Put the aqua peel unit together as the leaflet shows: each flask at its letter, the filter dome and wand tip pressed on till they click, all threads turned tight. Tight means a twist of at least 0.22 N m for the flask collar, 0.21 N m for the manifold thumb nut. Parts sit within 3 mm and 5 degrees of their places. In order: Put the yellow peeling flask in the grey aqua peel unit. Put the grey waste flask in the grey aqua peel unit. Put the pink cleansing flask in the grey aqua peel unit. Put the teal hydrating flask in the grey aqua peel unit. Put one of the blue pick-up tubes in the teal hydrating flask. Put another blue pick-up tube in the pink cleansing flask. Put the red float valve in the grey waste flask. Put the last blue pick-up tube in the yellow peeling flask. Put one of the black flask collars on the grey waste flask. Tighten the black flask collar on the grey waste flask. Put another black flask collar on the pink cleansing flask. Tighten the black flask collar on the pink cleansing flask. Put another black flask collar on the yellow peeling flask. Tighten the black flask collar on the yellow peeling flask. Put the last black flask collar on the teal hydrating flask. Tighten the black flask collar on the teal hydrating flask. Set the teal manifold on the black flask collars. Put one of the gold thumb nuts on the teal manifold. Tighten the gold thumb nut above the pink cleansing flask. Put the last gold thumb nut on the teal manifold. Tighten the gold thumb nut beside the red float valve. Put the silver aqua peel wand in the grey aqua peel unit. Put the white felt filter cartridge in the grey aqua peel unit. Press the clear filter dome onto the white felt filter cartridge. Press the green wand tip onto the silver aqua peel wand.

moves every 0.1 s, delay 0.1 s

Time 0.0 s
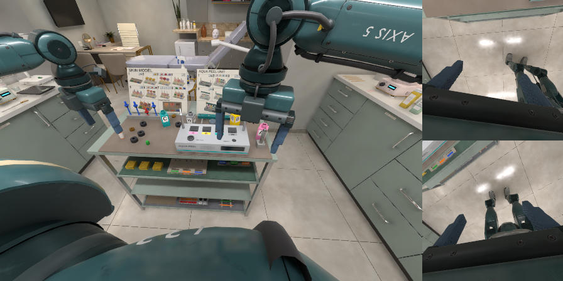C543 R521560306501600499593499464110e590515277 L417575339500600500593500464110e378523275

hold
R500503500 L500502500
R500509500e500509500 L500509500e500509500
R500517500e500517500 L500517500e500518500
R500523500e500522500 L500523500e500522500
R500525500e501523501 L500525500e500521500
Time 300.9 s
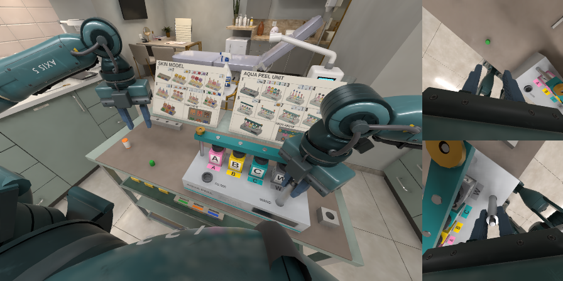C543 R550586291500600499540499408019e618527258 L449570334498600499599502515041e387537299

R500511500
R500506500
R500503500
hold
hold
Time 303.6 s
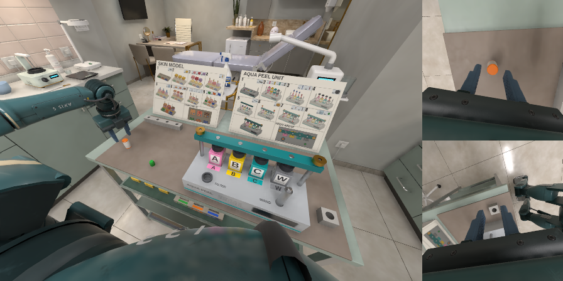C543 R608570272499600500453499412031e634534205 L406606363485598509560502580044e382544290

R506501499500502499500
hold
R500500500
L501501500
L501505500
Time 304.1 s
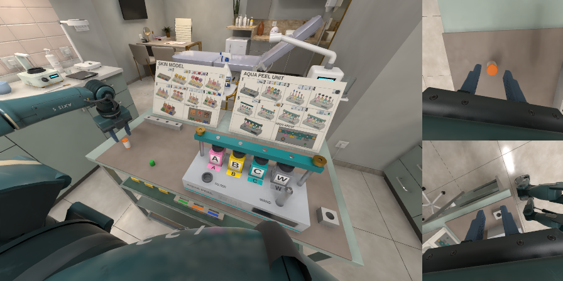C543 R612570271500600499448499414031e634536202 L406606363485598510560501580044e382544290

L501509500
L500512500
L500513500
L500511500
L500507500
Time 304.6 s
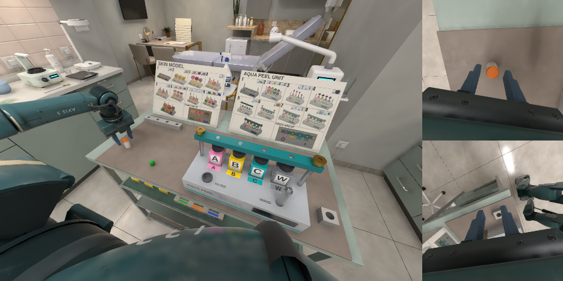C543 R612570271500600499448500414031e634536202 L407612363485598510560501580044e382544291

L500503500
hold
L500500500500500500471
hold
hold
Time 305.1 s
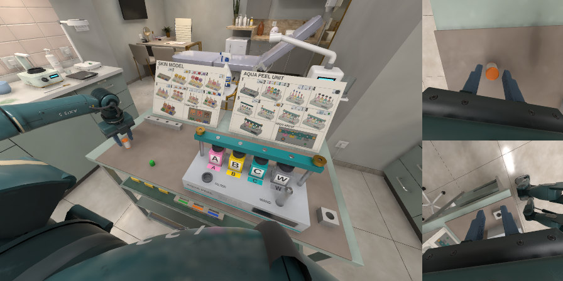C543 R612570271500600499448500414031e634536202 L407613363485598510560501580035e382545291

hold
hold
hold
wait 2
L506493497500501500500
L514486492500503500500
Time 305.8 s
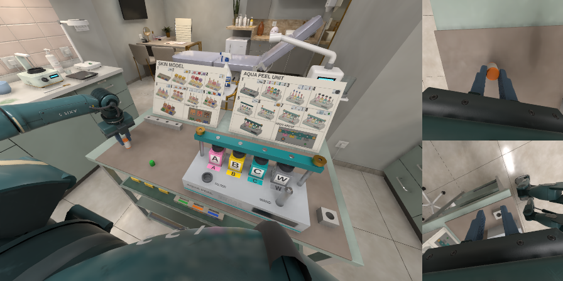C543 R612570271500600499448500414031e634536202 L407613363485598510560501580023e382545291

L529483484500505500500
L542483477500506499500
L549484473499508499500
L550485473499508499500
Re499500500 L551487472499508500500e507496513
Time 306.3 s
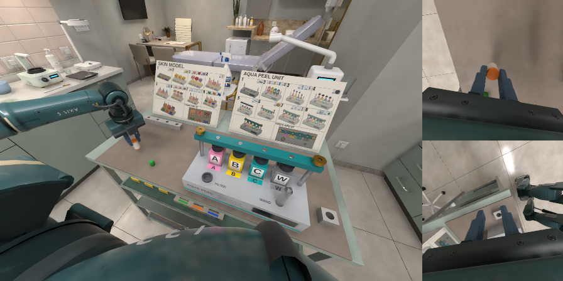C543 R612570271500600499448500414031e634536202 L426604352487598512569501572023e382544290

L551487472500508500500e510495517
L551487472500508499500e513496520
L551488472499508499500e517496524
L550488472499508500500e522493529
L550488472499508500500
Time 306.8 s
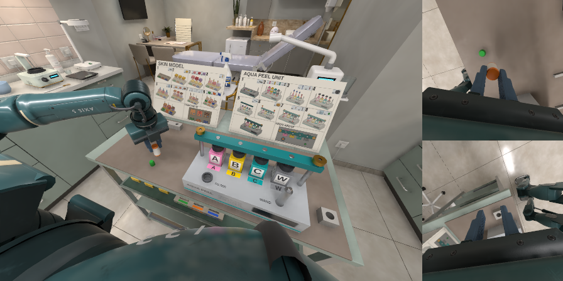C543 R612570271500600499448500414031e634536202 L451598338489598514578500563023e388542300

L551488472500509499500
L551489472500509499500
L551489471499508499500
L551490471499508500500
L550491472500508500500e556487528
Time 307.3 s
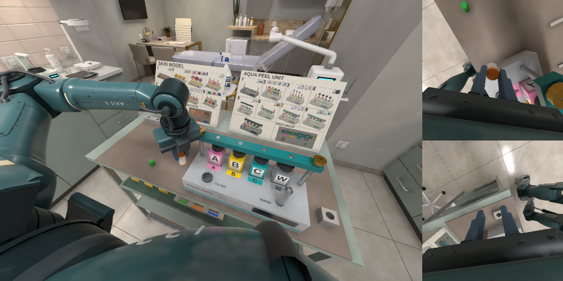C543 R612569271500600499448500414031e634536202 L480591321491598515588500548023e407538318

L547494474500508499500
L533503481499505499500
L518511490499503499500
L506510497
L501504499500500500500
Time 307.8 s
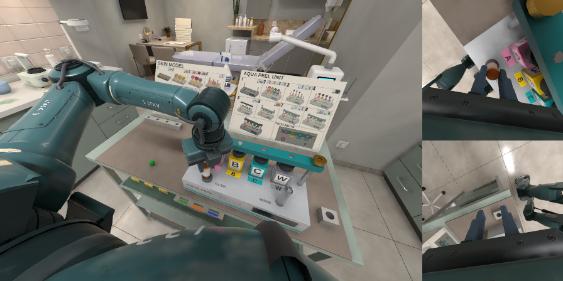C543 R612569271500600499448500414031e633536202 L498591312493599516592500539023e430535328

hold
hold
hold
L500502501
L501504500
L501505500
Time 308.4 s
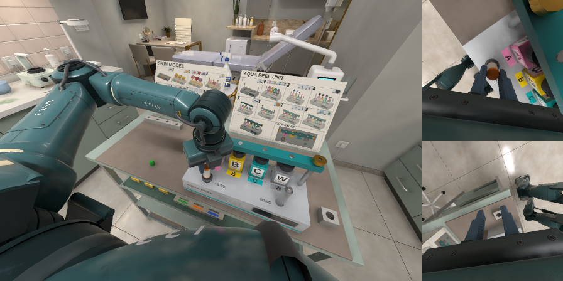C543 R612569271500600499448500414031e634536202 L498592311493598516592500539023e431536329

L500505500
L500506500
L500506500
L500506500
L500506500
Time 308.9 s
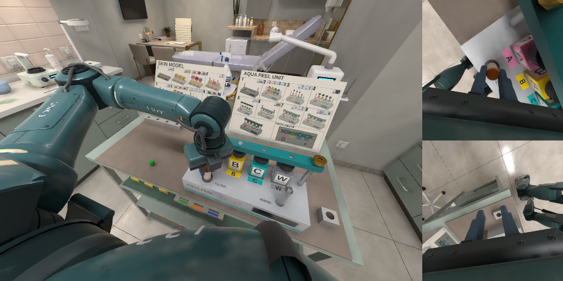C543 R612569271500600499448500414031e634536202 L498595311493598516592500539023e431537329

L500506500
L500505500
L500505500
L500506500
L500506500
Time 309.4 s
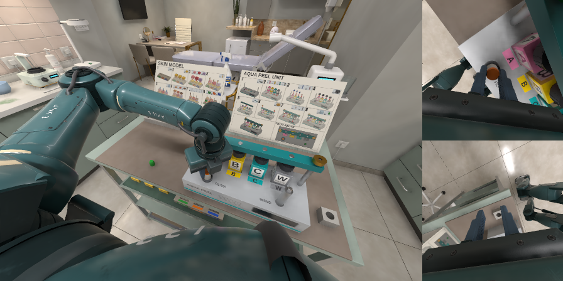C543 R612569271500600499448500414031e634536202 L498598311493599516592500539023e431539329

L500506500
L500505500
L500504500
hold
hold
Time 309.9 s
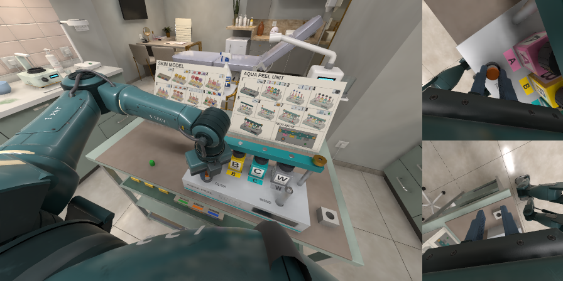C543 R612569271500600500448500414031e634536202 L498600312493598516592500539023e432540329

L500500500
hold
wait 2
L500500500500500500512
hold
hold
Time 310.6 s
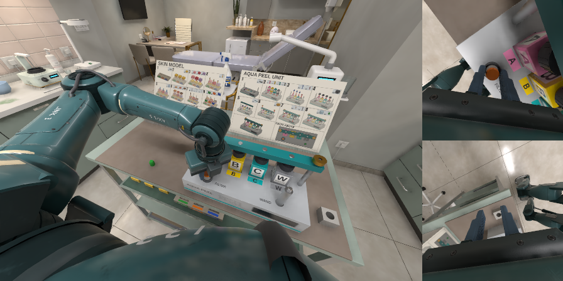C543 R612569271500600499448500414031e634536202 L498600311493599516592500539033e432540329

hold
L500498500500500500529
L500489500500499500500
L501476500499498500500
L503460502499495499500
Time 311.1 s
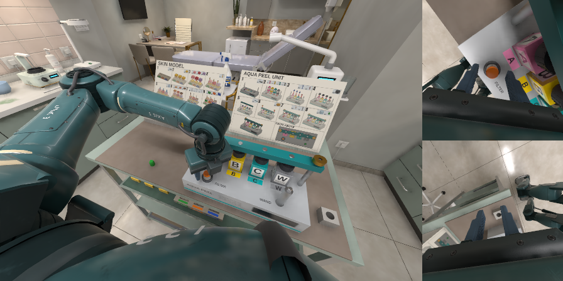C543 R612569271500600499448500414031e634536202 L498597311493599516592500540057e432539329

L506449506498493499500
L512445511497492499500
L519449518497492499500
L528459527498492499500e521469497
L535472534498492499500e528473498
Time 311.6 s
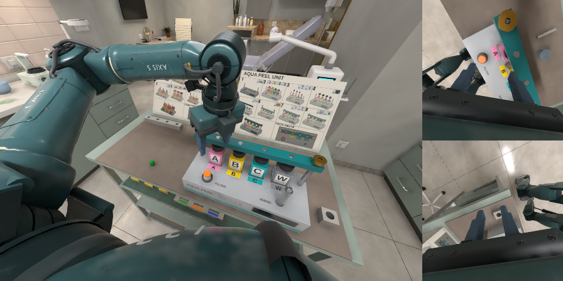C543 R612569271500600499448500414031e634536202 L504573316493599511586500551064e435528328

L540487538498492499500e534488501
L542501541498492498500
L541512541498492498500
L539522540499492498500
L536533535499492498500
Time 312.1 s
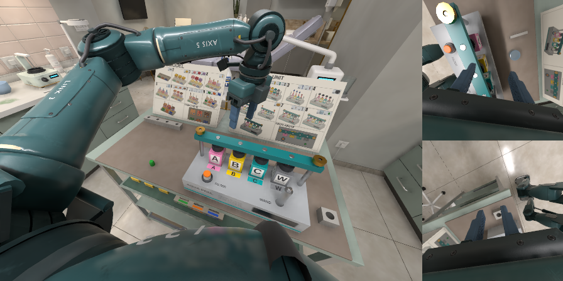C543 R612569271500600499448500414031e634536202 L526568338494600505576501565064e453522328

L531542531499492498500
L525550525499492498500
L519555518500492498500
L512558511500492498500
L507557507499493498500
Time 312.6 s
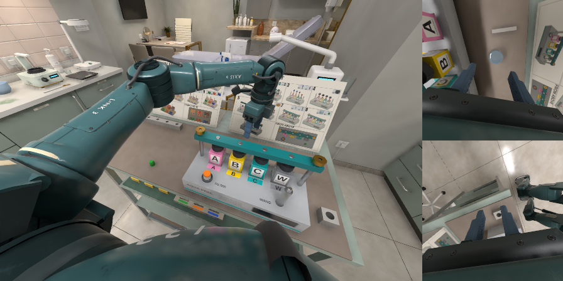C543 R612569271500600499448500414031e634536202 L540592351497600502566501575064e469535329

L503547504499494499500
L501532501
L500516500
hold
hold
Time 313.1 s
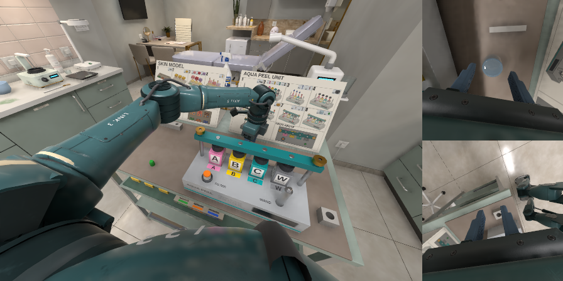C543 R612569271500600499448500414031e634536202 L542610353498600500561501580064e472546328

hold
L500506499
L501512499
L501517500
L500517500
L499514500500499500500
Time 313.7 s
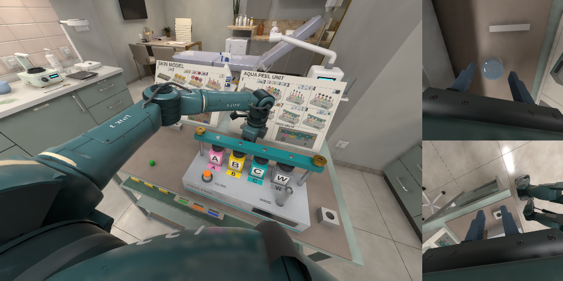C543 R612569271500600499448500414031e634536202 L542614352498600500561501579064e472548328

L500508500
L500503500
L500501500
L500500500500500500471
L500500500
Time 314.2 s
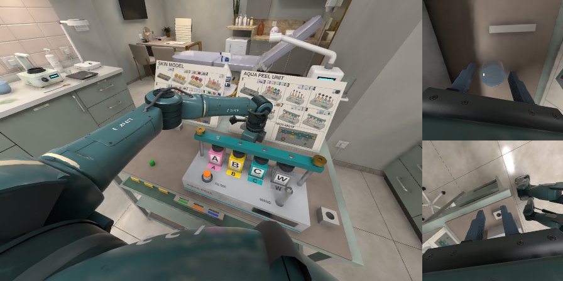C543 R612569271500600499448500414031e634536202 L542618352498600500560501580064e473550328

hold
hold
hold
hold
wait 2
L500488500500502500500
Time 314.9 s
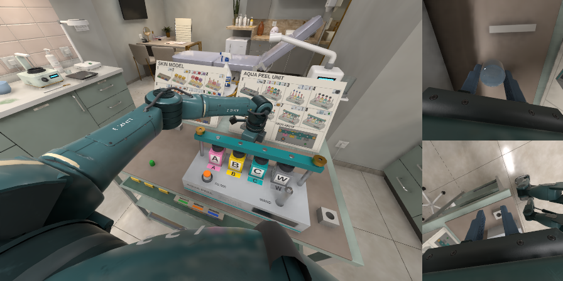C543 R612569271500600499448500414031e634536202 L542618352498600500560501580043e473550328

L499473500500505500500
L498456499500508499500
L496446496500510500500
L494440493500512500500
L490441490500513500500
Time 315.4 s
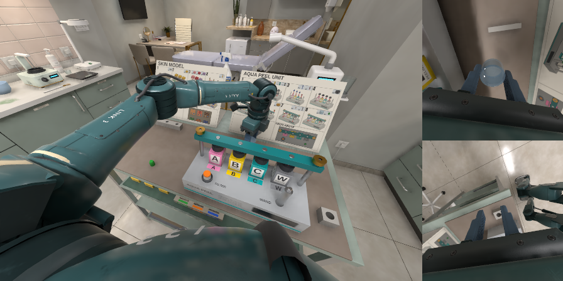C543 R612569271500600499448500414031e634536202 L541601352499600501568500573043e470541329

L485443486499513500500
L479447480499512500500e477472500
L472455473500512501500e469474499
L465464467500512501500
L460477462499512500500
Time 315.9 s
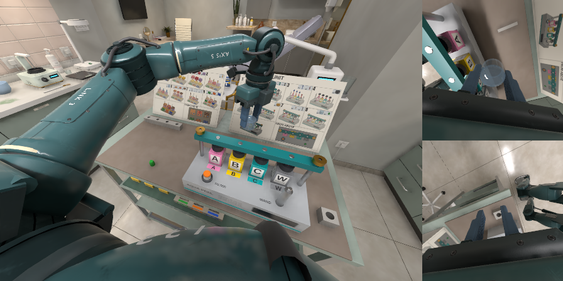C543 R612569271500600499448499414031e634536202 L531572342499600501583500555043e458526329

L457491459499512500500
L456503458499512501500
L457513458499512501500
L462527463499512501500
L468540469499512501500e470518496
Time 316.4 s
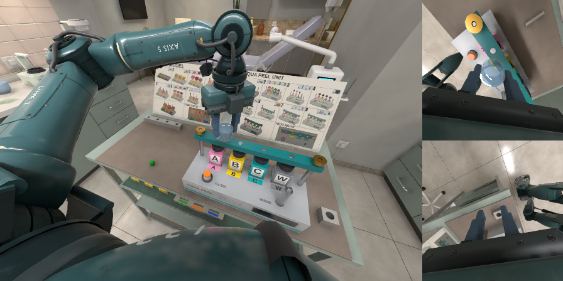C543 R612569271500600499448499414031e634536202 L509568321499600501594500535043e435525328

L478551479499512501500e479523498
L487555487499511500500e486528500
L494547494499508500500e495522500
L498533498e500515500
L500517500
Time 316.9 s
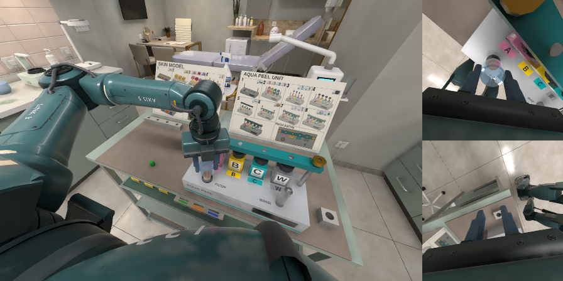C543 R612569271500600499448500414031e634536202 L498593311499600500599501515043e425537327

hold
hold
hold
L501501500
L501502500
L501504500
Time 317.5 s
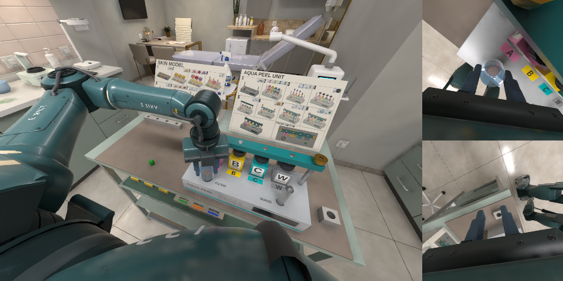C543 R612568271500600500448500414031e634535203 L498596311499600500599501514043e425538327

L501505500
L500506500
L500506500
L500506500
L500505500
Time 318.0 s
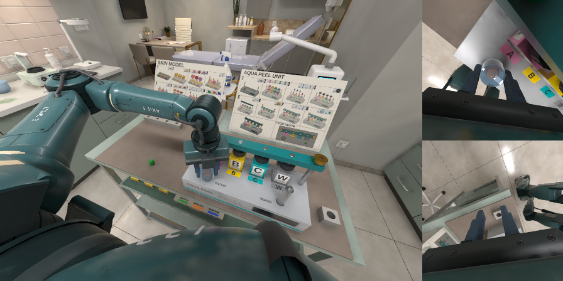C543 R612568271500600499448500414031e634535203 L498599311499600500599501515043e425540327

L500500500
hold
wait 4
L500503500
L500505500
L500508500
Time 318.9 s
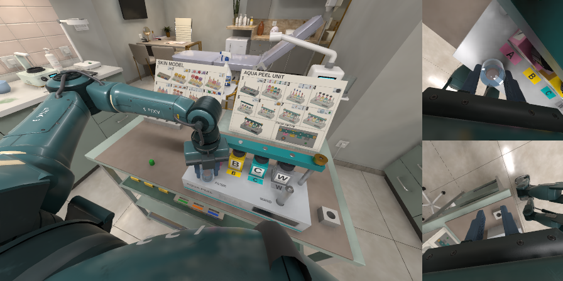C543 R612568271500600499448500414031e634535203 L498599311499600500599501514043e425540327

L500510500
L500511500
hold
L500508500
L500505500
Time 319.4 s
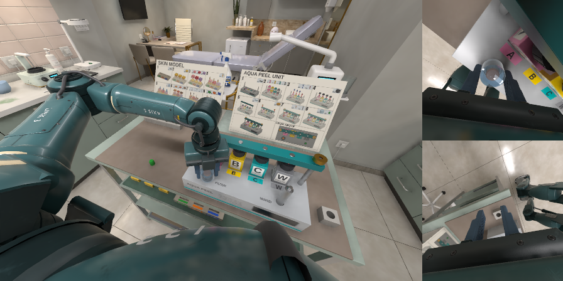C543 R612568271500600500448500414031e634535203 L498600311499600501599501514043e426541328

L500501500
L500498500
L500497500
hold
hold
L500500500500500500500
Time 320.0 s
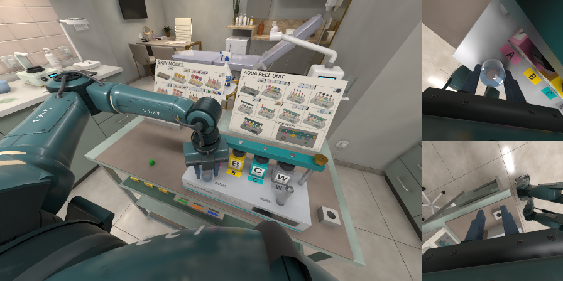C543 R612568271500600499448500414031e634535202 L498600311499600501599501514043e425541327

hold
hold
hold
L500500500500500500512
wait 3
L500496500
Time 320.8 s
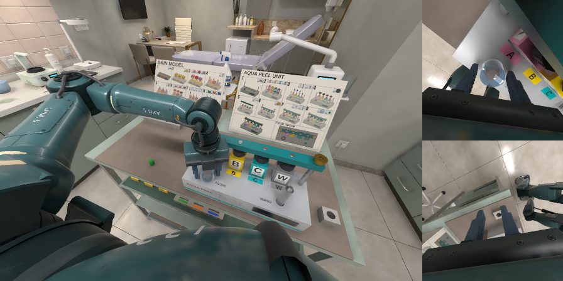C543 R612568271500600499448500414031e634535203 L498600311499600501599501514055e425541327

L500485499500499500500
L497471501500495500485
L491459504499488500500
L480461509499481500500
L465481516500479500500
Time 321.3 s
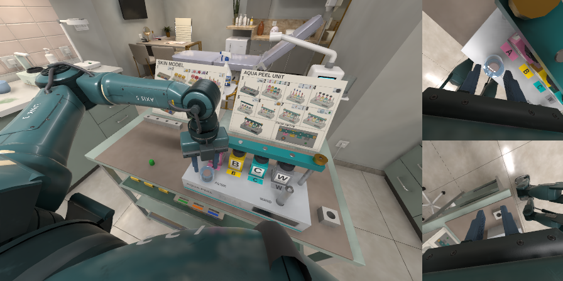C543 R612568271500600499448500414031e634535203 L497591311499600500598501520044e423535326

L454503521500478500500
L450518523500478501500
L452524523500478501500
L453526522500478501500
L452526522500478500500
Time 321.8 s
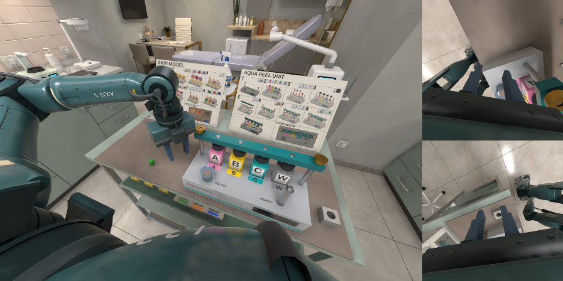C543 R612568271500600499448500414031e634535202 L477588321499600500582501557040e400539313

L452526522500478500500
L452526522500478501500
L454527521501479501500
L461528518501481500500
L476526511500487500500
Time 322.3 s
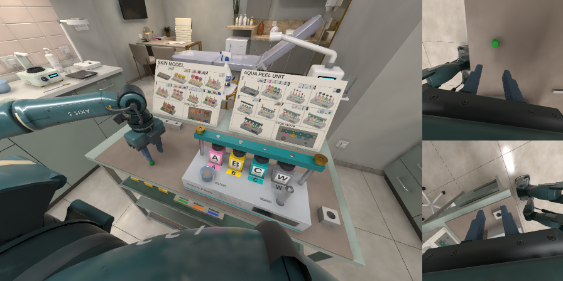C543 R612568271500600500448500414031e634535202 L449604334499600499549501587040e385544295

L489519506500493500500
L497509502
L499502500
hold
hold
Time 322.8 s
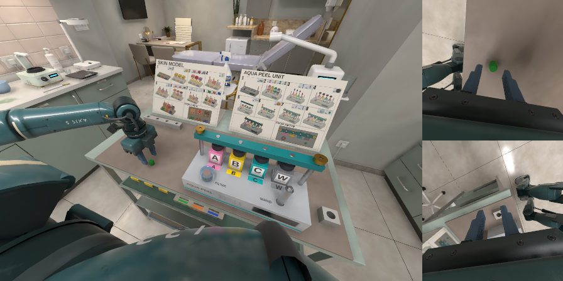C543 R612568271500600499448500414031e634535203 L442612337500600499537501593040e383545292

L501505501
L501510501
L501514500
L500515500
L500511500
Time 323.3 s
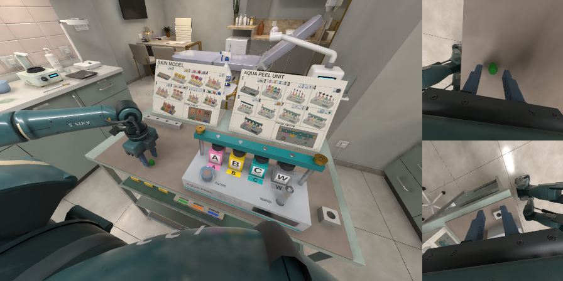C543 R612568271500600499448500414031e634535203 L442615337499600499538501593040e383545293

L500507500
hold
hold
L500500501500500500470
hold
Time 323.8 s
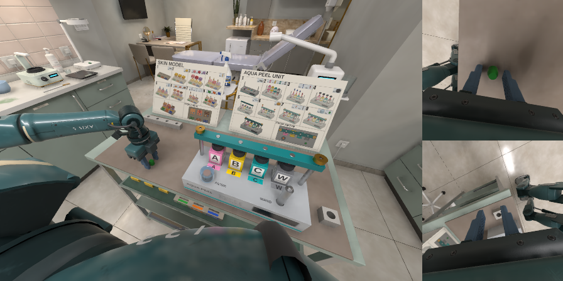C543 R612568271500600499448500414031e634535203 L442619337499600499538501593040e384546294

L500500500
hold
hold
hold
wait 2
L501489499500501500500
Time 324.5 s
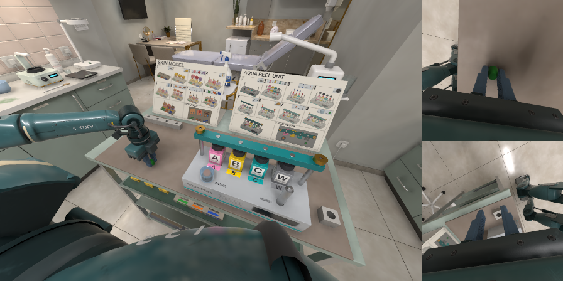C543 R612568271500600499448500414031e634535203 L442619337499600499538501593019e384546294

L505477498500504500500
L516467494500508500500
Re499500500 L527462488500511500500e507492512
L537463484500513501500
L543468481500513501500
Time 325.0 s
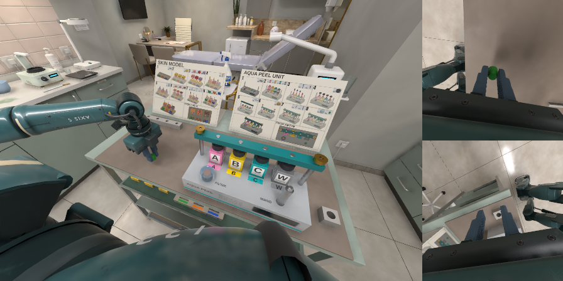C543 R612568271500600499448499414031e634535202 L448606334500600499547501588019e385544295

L547474479499513500500
L549477479499513499500
L550480479500513499500
L551482479500514500500
L551483478500514500500
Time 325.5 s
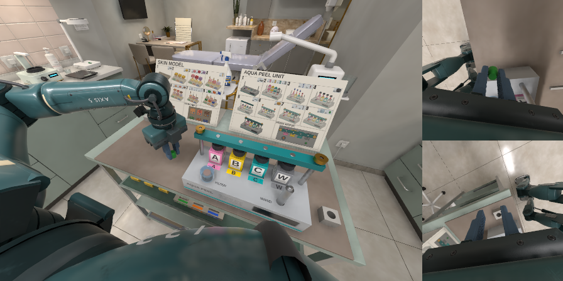C543 R612568271500600499448500414031e634535203 L473591324499600500567501574019e399539312

L551484478499513499500e550485528
L551486478499513499500
L552486478500513500500
L552487478500513500500
L552487478500513499500
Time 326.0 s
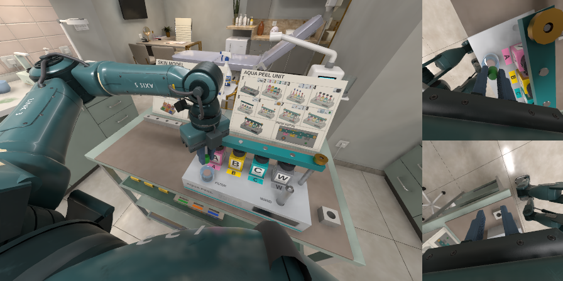C543 R612568271500600499448500414031e634535203 L501583312498600500584501555019e428532327

L552488478500513499500
L551489477500513500500e559488499
L552490477500513500500
L552491478500513499500
L552495478500513499500
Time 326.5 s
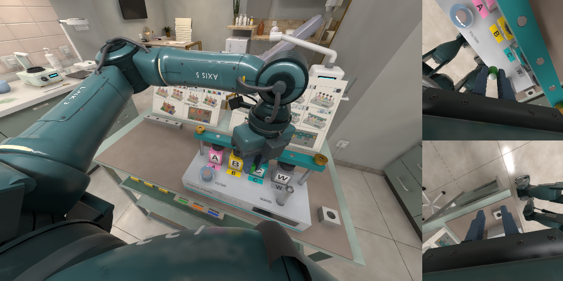C543 R612568271500600499448500414031e634535202 L529577300498600501595502533019e461526329

L548500480500512499500
L533510487500509499500
L515517494500505499500
L504513499
hold
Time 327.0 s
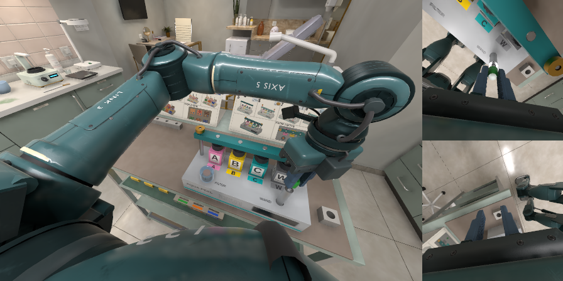C543 R612568271500600499448500414031e633535203 L549579291498600501599502515019e482528323

hold
hold
hold
L499501501
L500502501
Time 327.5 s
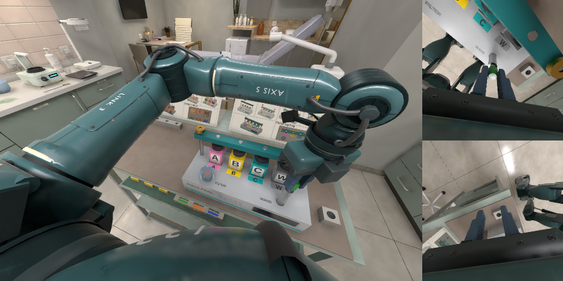C543 R612568271500600499448500414031e634535202 L549580291499600501599501515019e482528323

L500504501
L500505500
L500506500
L500506500
L500506500
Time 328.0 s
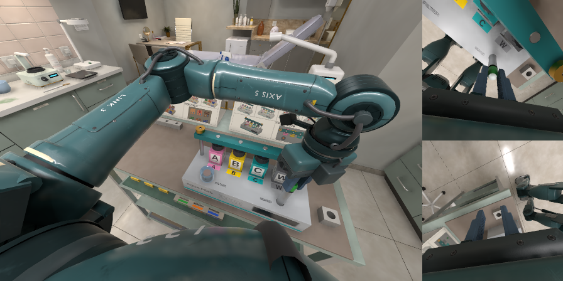C543 R612568271500600500448500414031e634535202 L549583291499600501599501515019e482529323

hold
hold
hold
L500506500
L500508500
L500509500
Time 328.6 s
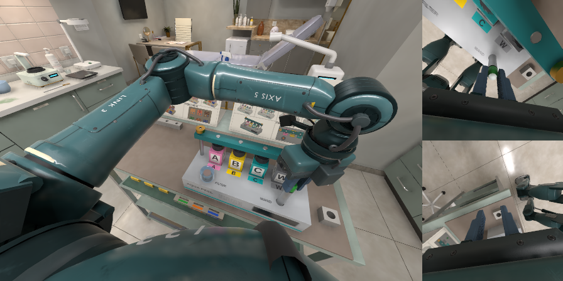C543 R612568271500600500448500414031e634535203 L550583291499600501599501515019e482530323

L500509500
L499508500
hold
L500507501
L500505500
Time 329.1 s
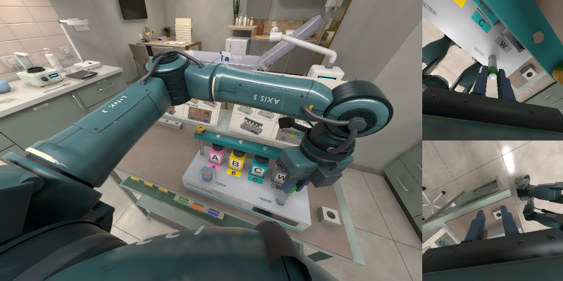C543 R612568271500600500448500414031e634535203 L550584291499600501599501515019e482530324

L500502500
L499501500
L500500500
L500500500
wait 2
L500500500500500500512
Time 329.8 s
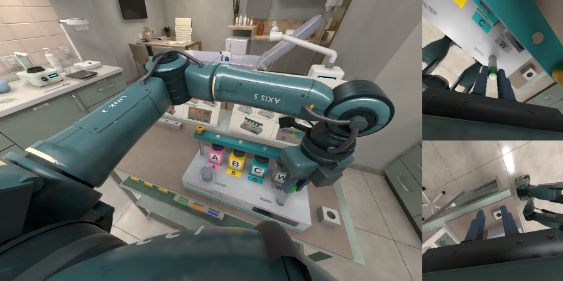C543 R612568271500600499448500414031e634535202 L549584291499600501599501515019e482530323

hold
hold
hold
L500496500
L500489500
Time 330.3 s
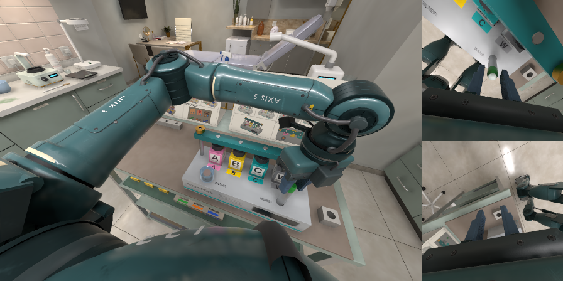C543 R612568271500600499448500414031e634535202 L549584291499600501599501515031e482530323

L496478499500500500535
L490466499
L480463497
L467468495
L458477493
